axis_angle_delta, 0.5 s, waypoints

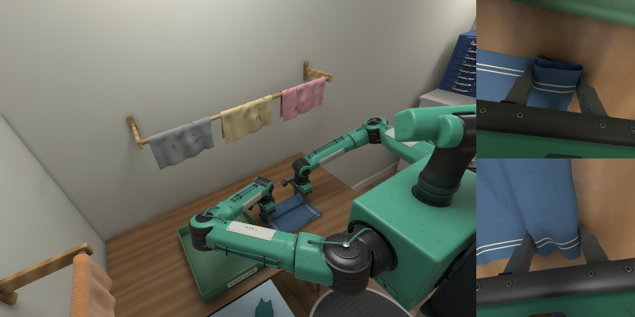R 549 -30 795, 0 1 -100, 100 -2 0, 60. L 554 179 795, 1 -1 -100, 100 -2 1, 58. Base. Camera -103 559 1730, 74 -32 -60, -48 -87 -13

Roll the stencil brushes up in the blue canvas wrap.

right position: 0.0 0.1 0.0; gripper: 4.4
left position: 0.0 0.1 0.0; rotation: 0.97 0.23 -0.05 0.5; gripper: 4.2
base: 0.0 0.0 0.0
